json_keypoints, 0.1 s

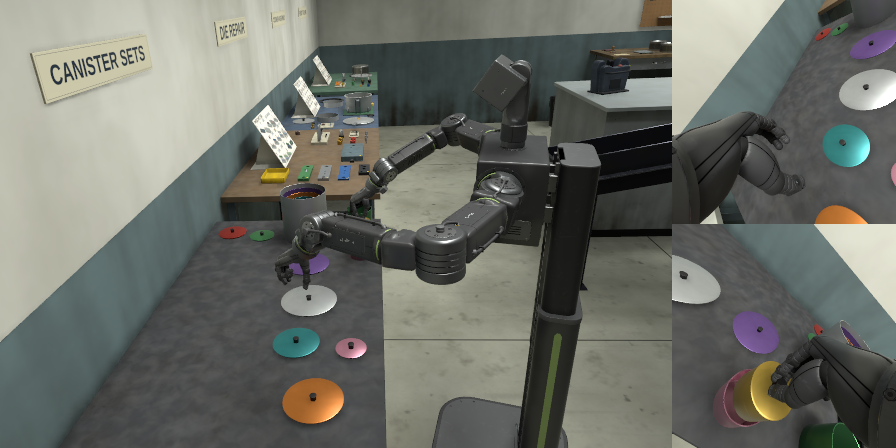R 564 -282 160, 0 0 -100, 97 25 0, 5, tips 15 28 105, 20 43 105, 6 48 105, -9 36 47, -18 35 42. L 527 376 271, 0 0 -100, -97 26 0, 44, tips 13 -11 105, 20 -67 105, 5 -68 105, -9 -34 55, -18 -33 49. Base. Camera 51 1341 908, 32 -85 -41, -94 -33 -5
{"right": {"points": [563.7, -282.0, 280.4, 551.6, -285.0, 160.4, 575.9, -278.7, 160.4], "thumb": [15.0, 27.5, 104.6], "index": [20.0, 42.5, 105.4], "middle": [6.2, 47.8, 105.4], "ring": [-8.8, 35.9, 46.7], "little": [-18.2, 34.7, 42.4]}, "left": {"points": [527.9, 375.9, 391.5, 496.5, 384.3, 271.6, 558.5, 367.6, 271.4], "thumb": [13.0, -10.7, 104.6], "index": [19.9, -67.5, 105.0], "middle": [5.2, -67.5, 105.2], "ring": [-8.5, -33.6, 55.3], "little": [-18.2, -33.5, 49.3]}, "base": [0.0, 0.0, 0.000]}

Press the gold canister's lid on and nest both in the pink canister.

{"right": {"points": [564.1, -281.3, 279.9, 554.5, -283.7, 159.9, 573.9, -278.7, 159.9], "thumb": [13.9, 45.0, 97.5], "index": [18.0, 36.1, 102.8], "middle": [4.7, 36.6, 99.4], "ring": [-9.0, 36.1, 46.4], "little": [-17.8, 34.7, 42.4]}, "left": {"points": [527.6, 375.9, 391.6, 496.3, 384.3, 271.7, 558.2, 367.6, 271.5], "index": [19.6, -68.2, 105.8], "middle": [5.5, -67.1, 105.1], "ring": [-8.6, -33.6, 54.9], "little": [-18.0, -33.5, 49.4]}, "base": [-0.3, 0.0, 0.000]}
